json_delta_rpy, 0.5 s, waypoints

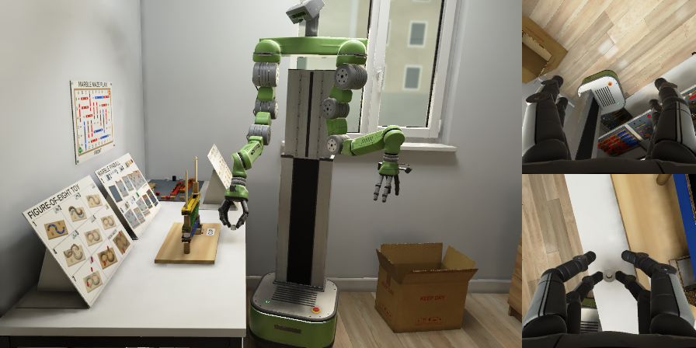R 588 -179 834, 47 4 -88, 8 -100 0, 36, tips 18 -26 147, 18 26 146, -18 16 149, -18 -16 149. L 246 398 920, 0 0 -100, 91 -41 0, 126, tips 18 74 147, 18 -74 147, -18 -74 147, -18 74 147. Base. Camera 1919 273 1350, -94 -25 -22, -26 96 4

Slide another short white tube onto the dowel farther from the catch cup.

{"right": {"position": {"x": 5.5, "y": 2.0, "z": -2.2}, "rotation": {"roll": 0.1, "pitch": -0.3, "yaw": -2.3}, "grip": 0.29, "thumb": {"thumb_x": 0.0, "thumb_y": 0.5, "thumb_z": -0.8}, "index": {"index_x": 0.0, "index_y": 0.6, "index_z": 0.3}, "middle": {"middle_x": 0.0, "middle_y": -12.0, "middle_z": -3.7}, "ring": {"ring_x": 0.0, "ring_y": 12.4, "ring_z": -4.0}}, "left": {"position": {"x": -0.6, "y": 0.0, "z": 0.1}}}
